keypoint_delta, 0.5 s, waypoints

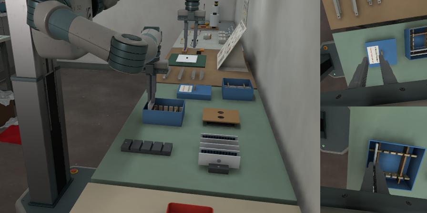R -28 477 1251, 0 100 0, 99 0 -16, 4. L 152 319 1597, 0 100 -1, 99 0 -15, 30. Base. Camera 557, 1 38 93, 100 -2 0

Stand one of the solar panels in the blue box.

R500514500504500499496500501 L500500499 B500500500
